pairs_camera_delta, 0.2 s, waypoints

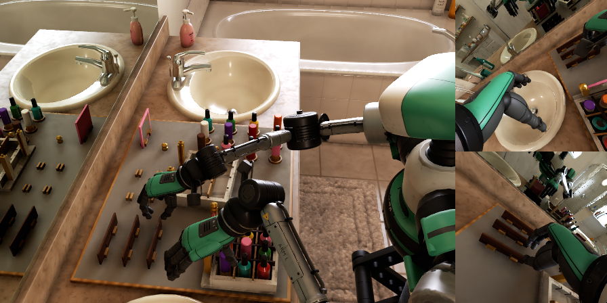R -176 155 1203, -19 74 65, -97 -22 -3, 20, tips 15 29 124, 24 64 125, 6 64 125, -10 41 66, -22 39 59. L -48 217 940, 0 77 64, 100 -3 4, 96, tips 15 12 123, 21 -106 124, 4 -106 125, -13 -107 122, -28 -104 102. Base. Camera 972, -1 -77 -64

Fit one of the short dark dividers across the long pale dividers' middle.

R: position x=-1 y=+15 z=+12 rotation rx=+0.0 ry=-0.4 rz=-0.3 grip=-3 thumb thumb_x=+0 thumb_y=+3 thumb_z=+0 index index_x=+0 index_y=-1 index_z=+0 middle middle_x=+0 middle_y=-2 middle_z=+0 ring ring_x=+0 ring_y=+0 ring_z=-1 little little_x=+0 little_y=+0 little_z=+0 | L: position x=+0 y=+0 z=+0 | base forward=+0 left=+0 turn_left=+0.0
